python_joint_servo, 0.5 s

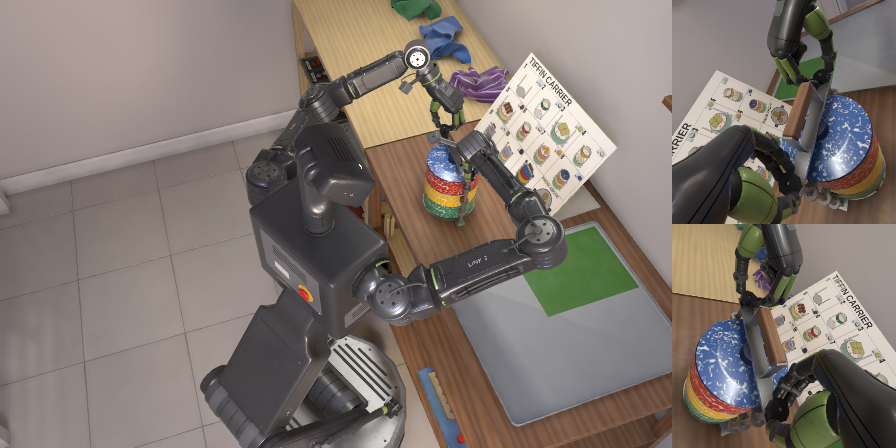R joints 117 32 -103 106 82 -64 58, 498 -49 1038, -1 0 -100, 93 36 -1, 21, tips 15 27 124, 23 63 125, 6 62 125, -10 43 56, -22 42 51. L joints 85 29 -57 69 95 -85 -33, 574 113 1042, 0 0 -100, -30 95 0, 19, tips 15 -31 124, 23 -66 125, 6 -65 124, -9 -40 58, -21 -40 53. Torso joints 370. Base. Camera -470 -662 2286, 38 47 -80, 74 -67 -4
right.servo_j([2.035, 0.560, -1.792, 1.856, 1.427, -1.111, 1.011])
right.gripper.move(0.021)
right.move_thumb(0.015, 0.027, 0.124)
right.move_index(0.023, 0.063, 0.125)
right.move_middle(0.006, 0.062, 0.125)
right.move_ring(-0.010, 0.043, 0.056)
right.move_little(-0.022, 0.042, 0.051)
left.servo_j([1.485, 0.499, -1.002, 1.213, 1.658, -1.488, -0.573])
left.gripper.move(0.019)
left.move_thumb(0.015, -0.031, 0.124)
left.move_index(0.023, -0.066, 0.125)
left.move_middle(0.006, -0.065, 0.124)
left.move_ring(-0.009, -0.040, 0.058)
left.move_little(-0.021, -0.040, 0.053)
torso.move(0.370)
base.move(0.000, 0.000, 0.000)

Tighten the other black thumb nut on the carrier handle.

right.gripper.move(0.006)
right.move_thumb(0.016, 0.035, 0.122)
right.move_index(0.023, 0.061, 0.124)
right.move_middle(0.006, 0.058, 0.123)
right.move_ring(-0.011, 0.043, 0.056)
left.servo_j([1.480, 0.507, -1.004, 1.233, 1.645, -1.475, -0.539])
left.gripper.move(0.020)
left.move_thumb(0.015, -0.030, 0.124)
left.move_index(0.023, -0.067, 0.125)
left.move_middle(0.006, -0.066, 0.125)
left.move_ring(-0.010, -0.041, 0.058)
left.move_little(-0.022, -0.041, 0.053)
